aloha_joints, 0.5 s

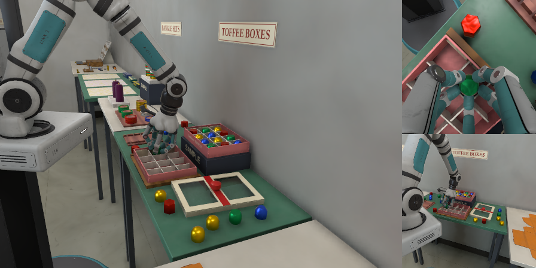R joints -24 23 119 15 52 -5, 403 213 45, -29 9 -95, 91 34 -25, 29, tips 0 -22 146, 21 -7 146, 13 18 146, -14 18 146, -21 -7 146. Torso joints 605. Base. Camera 631 -782 473, -6 94 -34, 100 8 3
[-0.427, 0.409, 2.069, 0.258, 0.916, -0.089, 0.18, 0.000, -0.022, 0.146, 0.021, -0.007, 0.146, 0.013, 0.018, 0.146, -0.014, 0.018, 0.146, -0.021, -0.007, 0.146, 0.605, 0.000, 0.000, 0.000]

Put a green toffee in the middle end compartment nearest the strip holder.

[-0.427, 0.408, 2.069, 0.258, 0.916, -0.089, 0.22, 0.000, -0.025, 0.146, 0.024, -0.008, 0.146, 0.015, 0.021, 0.146, -0.015, 0.021, 0.146, -0.024, -0.008, 0.146, 0.605, 0.000, 0.000, 0.000]
